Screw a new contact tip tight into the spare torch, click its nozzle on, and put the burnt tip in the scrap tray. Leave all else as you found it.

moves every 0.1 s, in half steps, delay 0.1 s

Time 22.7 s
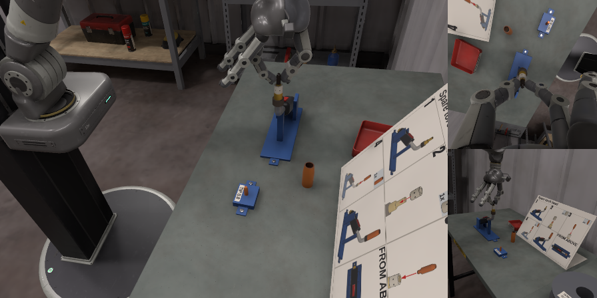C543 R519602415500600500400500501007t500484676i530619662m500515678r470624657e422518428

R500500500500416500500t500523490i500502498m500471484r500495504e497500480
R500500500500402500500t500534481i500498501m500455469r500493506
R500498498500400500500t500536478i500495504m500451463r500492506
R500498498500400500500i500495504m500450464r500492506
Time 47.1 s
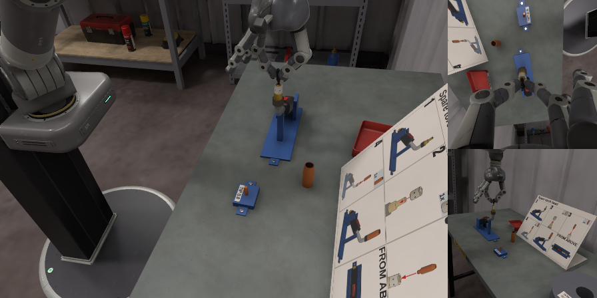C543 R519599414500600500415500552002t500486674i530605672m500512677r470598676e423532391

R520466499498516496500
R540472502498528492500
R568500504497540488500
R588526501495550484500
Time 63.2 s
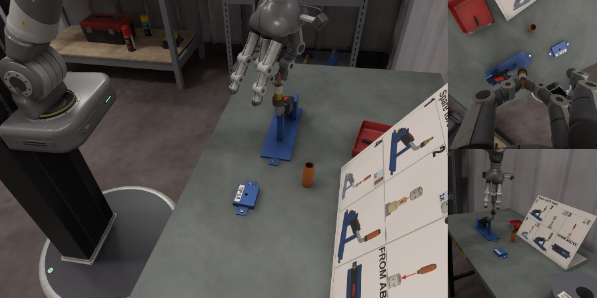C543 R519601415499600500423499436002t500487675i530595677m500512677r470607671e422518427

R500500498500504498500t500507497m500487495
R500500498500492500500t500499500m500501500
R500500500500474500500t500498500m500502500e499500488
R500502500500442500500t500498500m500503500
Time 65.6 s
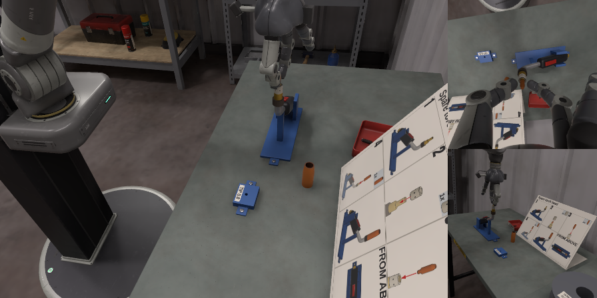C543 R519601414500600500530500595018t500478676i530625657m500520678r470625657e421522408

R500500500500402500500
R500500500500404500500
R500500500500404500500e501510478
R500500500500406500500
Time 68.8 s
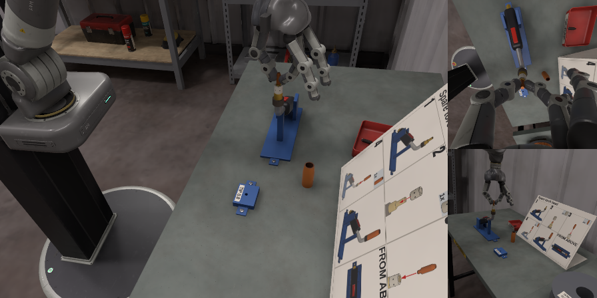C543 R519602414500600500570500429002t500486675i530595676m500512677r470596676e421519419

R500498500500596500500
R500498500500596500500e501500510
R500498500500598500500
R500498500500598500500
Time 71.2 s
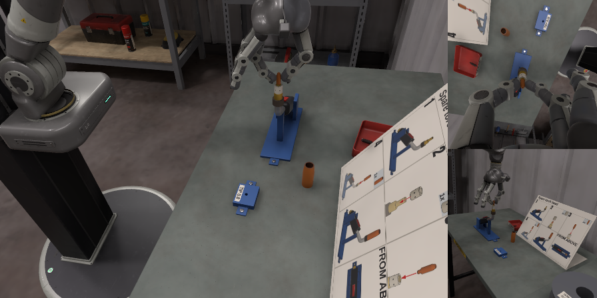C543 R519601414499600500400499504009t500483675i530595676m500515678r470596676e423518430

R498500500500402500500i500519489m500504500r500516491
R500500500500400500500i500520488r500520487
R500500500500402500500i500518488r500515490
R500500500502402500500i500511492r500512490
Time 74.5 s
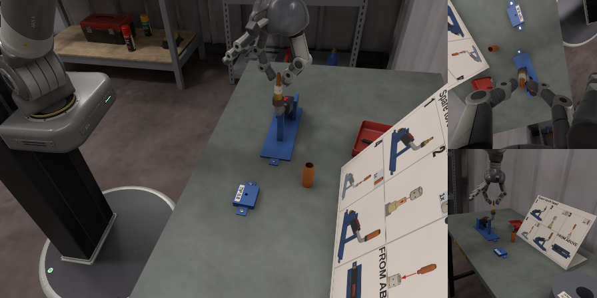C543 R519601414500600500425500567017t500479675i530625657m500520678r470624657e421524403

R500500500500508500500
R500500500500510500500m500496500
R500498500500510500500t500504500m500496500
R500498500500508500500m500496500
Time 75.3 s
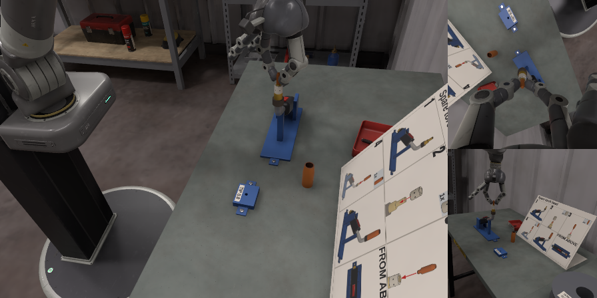C543 R519601414500600500444500583006t500484676i530624657m500514678r470624657e421524404

R500500500500598500500t500534479i500492506m500451464r500492506
R500498500500598500500i500492506r500492506
R498498500500598500500i500492506m500451465r500492506e499494512
R498498500500598500500t500533481i500492505r500492505
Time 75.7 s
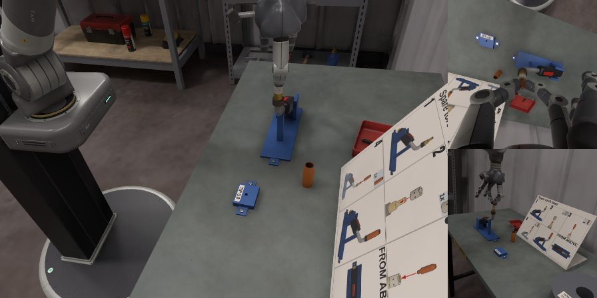C543 R519602414500600500517500599002t500486674i530616664m500512677r470615664e421522408

R500498500498598500500i500492505r500492505
R500498502498596500500i500492505r500492505
R500498500500596500500i500492505r500492505
R500498500500598500500i500492505r500492505
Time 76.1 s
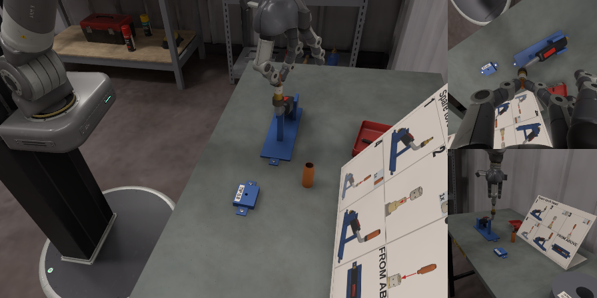C543 R519602414500600500580500560002t500486674i530606671m500512677r470606671e421521412

R500498500500598500500
R500498502500598500500e499496512
R500498502500598500500
R500498500500598500500
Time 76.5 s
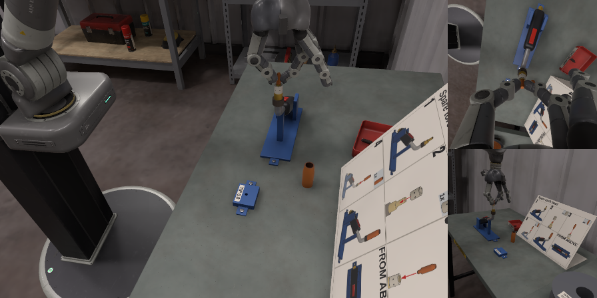C543 R519602414500600500599500487002t500486674i530599675m500512677r470598675e421519415

R500498502500598500500
R500498500500596500500
R500498500500598500500
R500498500500598500500
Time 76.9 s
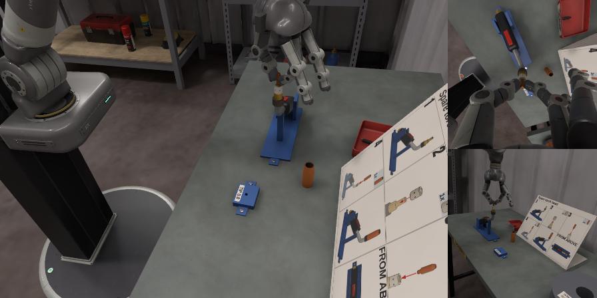C543 R519602414500600500563500423002t500486674i530598675m500512677r470598676e421518419

R500498500500596500500e503500510
R502498500500598500500
R500498500500598500500
R500498500500598500500
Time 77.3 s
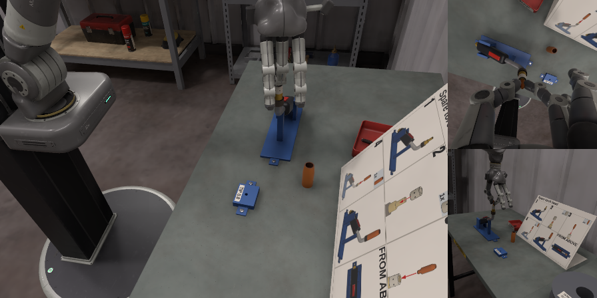C543 R519602414500600500482500402002t500486674i530598675m500512677r470598676e421518424

R500498500500598500500
R500498500500598500500
R500498500500598500500
R500498500500598500500
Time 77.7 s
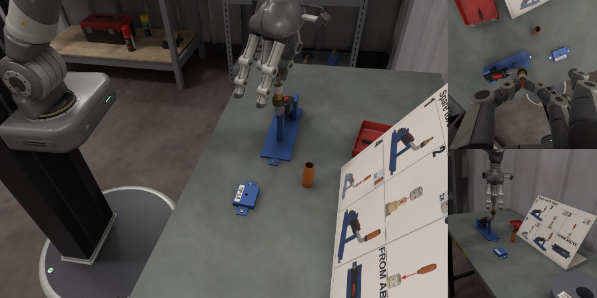C543 R519602414500600500425500434002t500486674i530598675m500512677r470598676e422518427

R500498500500598500500e502500508
R500498500500596500500
R500498500500570498500
R500498500500530498500
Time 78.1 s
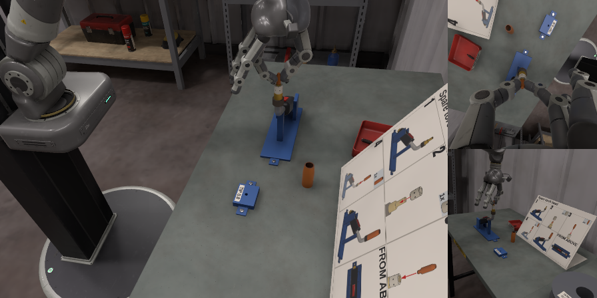C543 R519602414499600500401499510002t500486674i530598675m500512677r470598676e422518430

R500498500500506500500
hold
Rt500531482m500453468r500501499
R500498500500502500500t500516493m500475488
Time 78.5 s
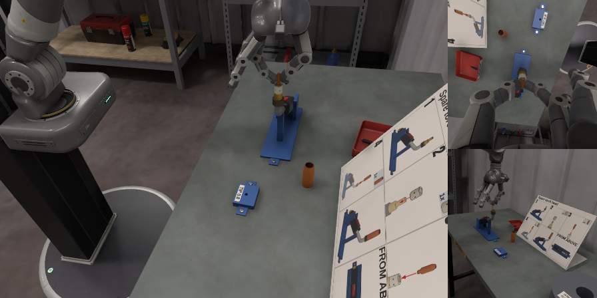C543 R519602414499600500402499517002t500486674i530598675m500512677r470598676e423518430

R500498500500506500500t500499500m500499500r500500501
R500498500500498498500t500498500m500501500r500500501
R500498500500484498500t500497500m500502500
R500500500500456500500t500497499m500502499r500502499
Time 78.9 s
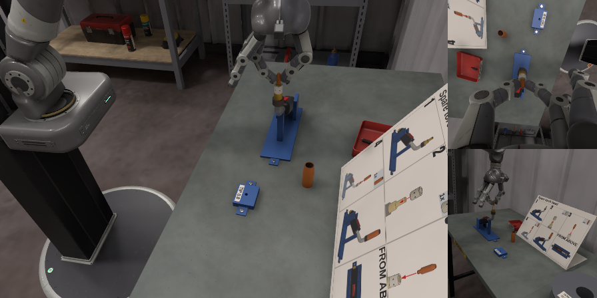C543 R519602414500600500402500518007t500484675i530598675m500514678r470600675e422518430

R500500500500424500500t500497499m500503499r500502498
R500500500500406500500t500498500r500502498
R498500498500402500500t500499500r500502498
R500500500500400500500t500498501i500513492m500502501r500512493
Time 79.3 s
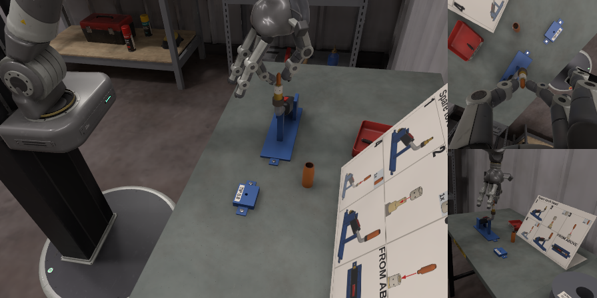C543 R519601414500600500409500458013t500481674i530598675m500517677r470598675e422518427

R500500500500402500500t500498501i500519488m500502501r500519488
R500500498500402500500t500497501i500519487m500502501r500518487
R500500500500402500500i500514490r500513490e497502478
R500500500500402500500i500509493r500508493
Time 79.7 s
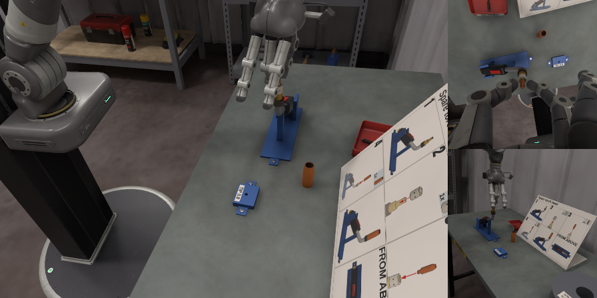C543 R519602414500600499464500407017t500479675i530617664m500519678r470617664e421518423

R498500500502402500500i500506495m500501500r500505495
R500500500502402500500r500502498
R500500500500402500500r500503497
R500498500500402500500r500503497
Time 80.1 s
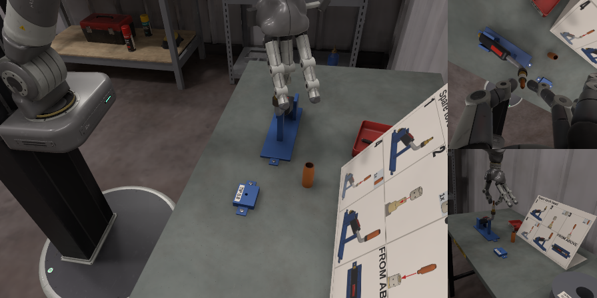C543 R519602414500600500530500405018t500478675i530624658m500520678r470620661e421518421

R498498500500402500500r500505496
R500500500500402500500
R500500500500402500500
R500500500500402500500e501506478
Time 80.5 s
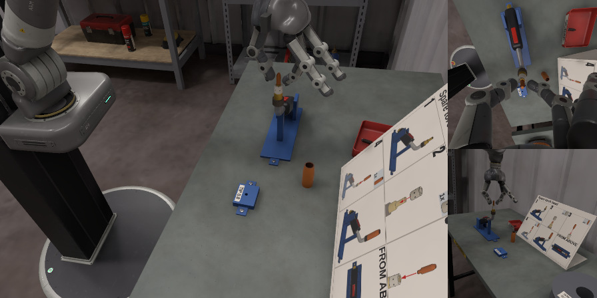C543 R519602414500600500588500453019t500478675i530624658m500520678r470621660e421519418

R498500500500402502500
R500500498500402500500
R502500500500402500500
R500500500500402500500
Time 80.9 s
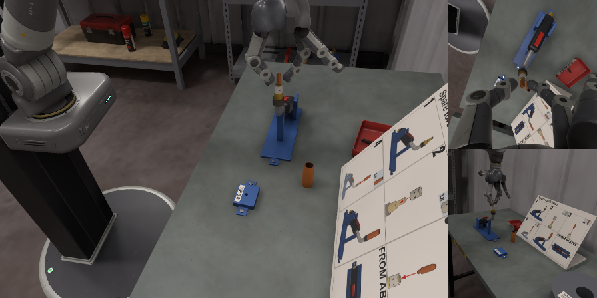C543 R519602414500600500596500527019t500478675i530624658m500520678r470623659e421520413

R500500500500402500500
R498500500500402500500
R500500500500402500500e501508478
R500500500500402500500
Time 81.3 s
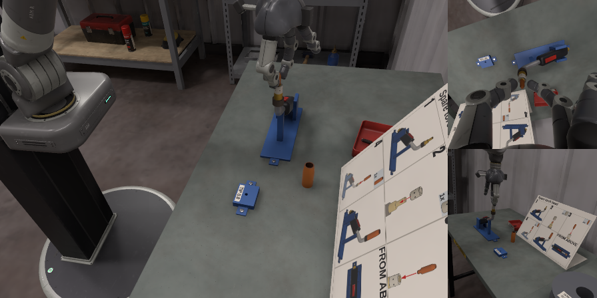C543 R519602414500600500550500587019t500478675i530624658m500520678r470623659e421521410

R500500500500402500500
R500500500500402500500
R500500500500402500500
R500500500500402500500
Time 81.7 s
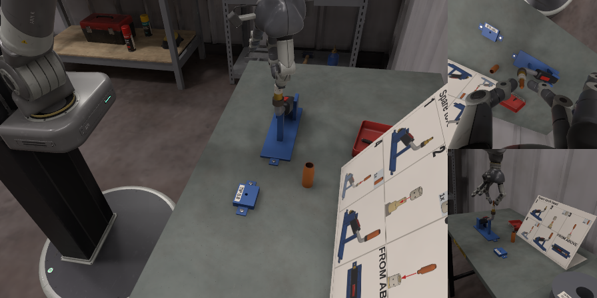C543 R519602414500600500476500597019t500478675i530624658m500520678r470623658e421523406

R500500500498414500500e503510482
R500500500500454500500
hold
R500498500500500500500
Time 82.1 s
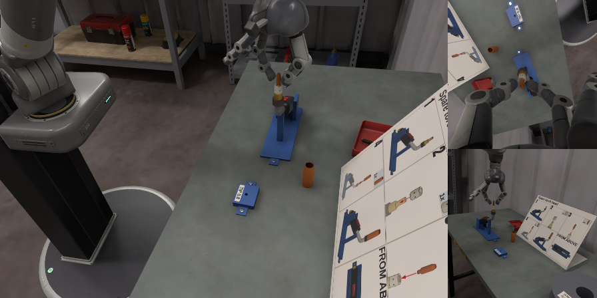C543 R519602414500600500425500567019t500478675i530624658m500520678r470623658e421524402

hold
R500500500500502500500t500504500m500495500
R500500498500506500500
R500500500500508500500
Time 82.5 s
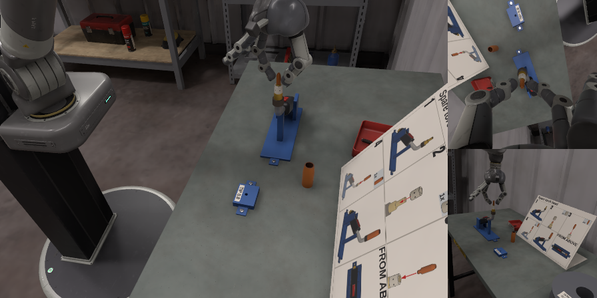C543 R519602414500600500426500567017t500479675i530624658m500519678r470623658e421524402

R500500500500508500500t500504500m500495500
R500500500500510500500m500495500
R500500500500510500500t500504501m500499500
R500500500500520500500t500501500m500496499
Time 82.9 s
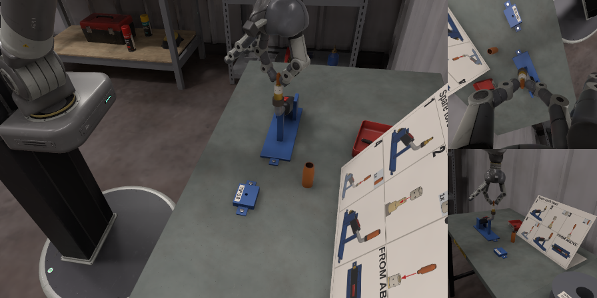C543 R519602414500600500431500572008t500483675i530624658m500514678r470623658e421524403

R500500500500554500500t500515493i500498501m500475487r500499501
R500500500500586500500t500527485i500495505m500457473r500496504
R500500500500596500500t500534479i500492507m500449462r500492507
R500498500500598500500i500492506m500451464r500491507
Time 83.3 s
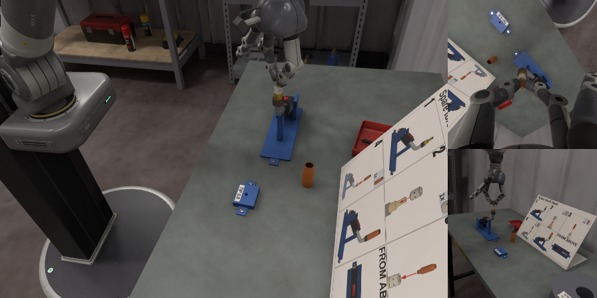C543 R519602414500600500473500596003t500486675i530619662m500512677r470620661e421523406

R500498500500598500500i500492506m500450464r500492506
R500498500498598500500i500492505r500492505e499494512
R500498500498598500500i500493505r500493505
R500498500500598500500i500494504r500493505
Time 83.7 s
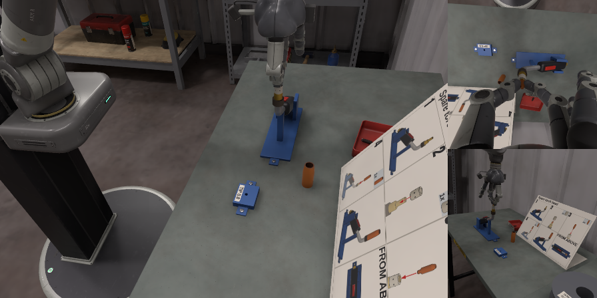C543 R519602414500600500538500592002t500486674i530611668m500512677r470611668e421522409

R500498500500598500500i500495503r500494504
R500498500500598500500i500499500r500499500
R500498500500596500500i500499500r500502498
R500498500500596500500i500497501r500500499
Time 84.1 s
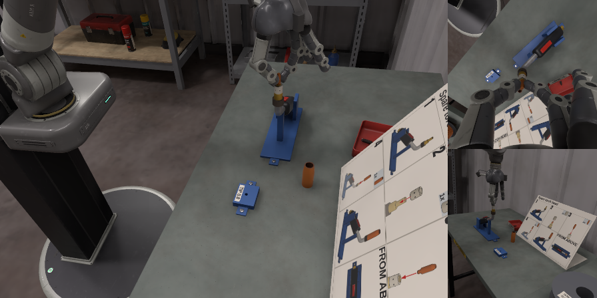C543 R519602414500600500592500540002t500486674i530604672m500512677r470604673e421520413

R500498500500598500500i500495503r500495502
R500498500498598500500i500494503r500493504
R500498500500598502500r500493504e501500512
R500498500500598500500
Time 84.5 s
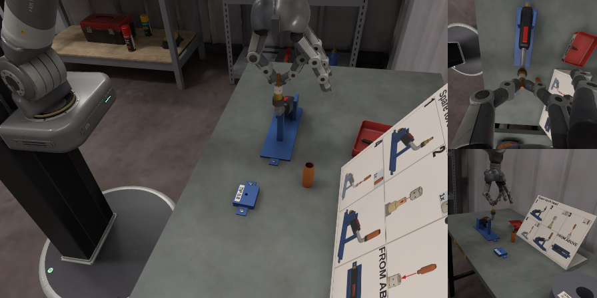C543 R519602414500600500594500466002t500486674i530600674m500511677r470601673e421519417

R500498500500598500500i500497501
R500498500500598500500
R500498500500596500500
R500498500500596500500
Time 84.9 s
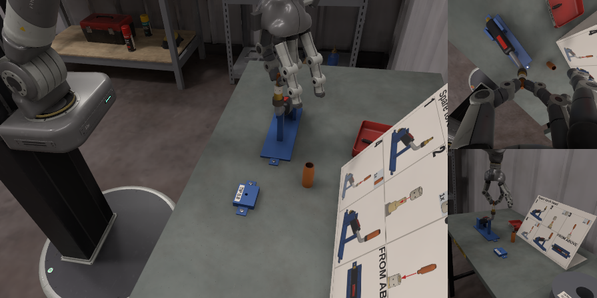C543 R519602414500600500543500410002t500486674i530596676m500511677r470597676e421519420

R500498500500598500500
R500498500500598500500e502500508
R500498500500598500500
R500498500502598500500
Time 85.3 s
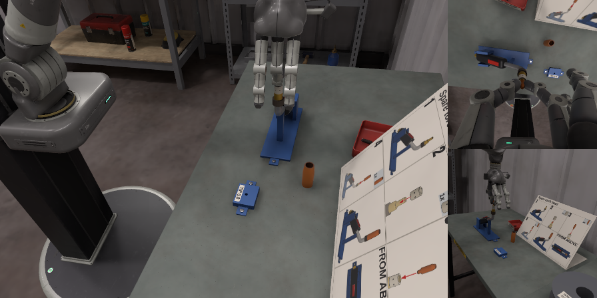C543 R519602414500600499460499408002t500486674i530595676m500511677r470597676e422518424

R500498500500598500500
R500498500500598500500
R500498500500598500500
R500498500500596500500
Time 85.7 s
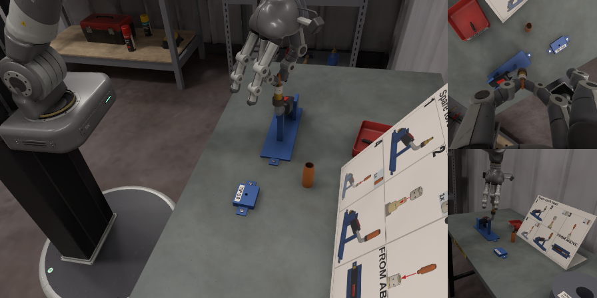C543 R519602414499600500412499453002t500486674i530595676m500512677r470597676e422518427

R500498500500594498500
R500498500500564498500
R500498500500524500500
hold
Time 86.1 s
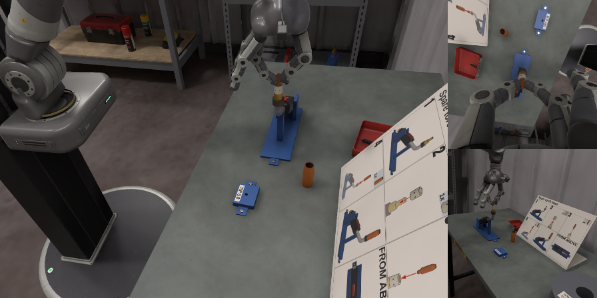C543 R519602414500600500401500516002t500486674i530595676m500512677r470597676e422518431

hold
R500498500498502500500t500521490m500467482
R500498500500504500500t500504499m500494498
R500498500500494498500t500499500m500501500
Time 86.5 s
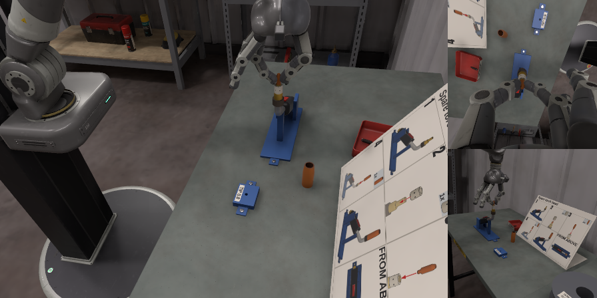C543 R519602414499600500402499519003t500486674i530595676m500512677r470597676e423518431

R500498500500474498500t500498500m500502500
R500500500500440500500t500497499m500502499
R500500500500412500500t500497499m500502499e497500480
R500500498500402500500t500497499m500502499
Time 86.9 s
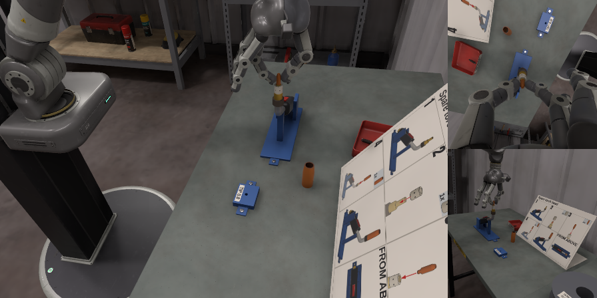C543 R519602415500600500400500495009t500483675i530595676m500515678r470597676e422518430

R498500500500400500500t500499500
R500500502500398500500t500499501i500511494m500503501r500510494
R500500500500398500500t500498501i500517491r500516490
R500500498502400500500t500498501i500517490r500520487
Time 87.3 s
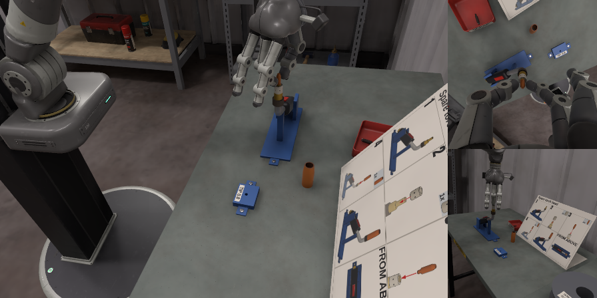C543 R519602415500600500432500426013t500481675i530597675m500517677r470599675e422518426

R500500500502398500500t500498501i500516489r500516489
R500500500500398500500i500513490m500501500r500511491
R500500500500400500500i500510492r500507494e497502478
R500500500500398500500r500505496
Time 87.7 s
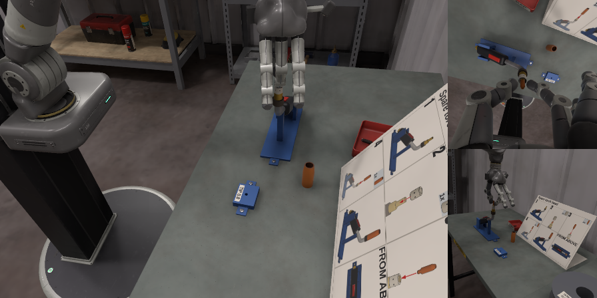C543 R519602414500600500505500400017t500479676i530619662m500519678r470620661e421518423

R500498498500398500500
R498498500500400500500
R498500500500400500500i500501499
R500500500500398500500
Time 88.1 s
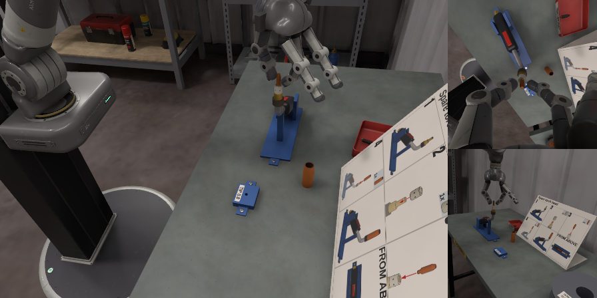C543 R519602414500600500574500433018t500479676i530624658m500520678r470625657e421519418

R500500500500398500500
R500500502500400502500e501508478
R500500500500400502500
R500500498500402500500
